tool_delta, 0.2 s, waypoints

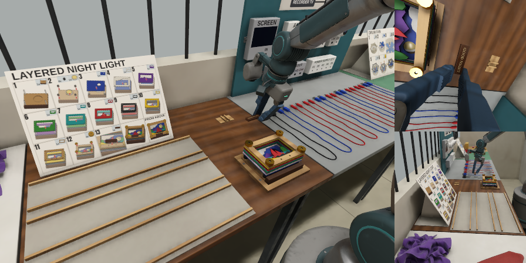R 235 393 663, -10 98 19, -47 -21 86, 15. Base. Camera 503, 3 59 81, 100 -5 0

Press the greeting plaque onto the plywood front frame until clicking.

R504443475501500499494 B499500500
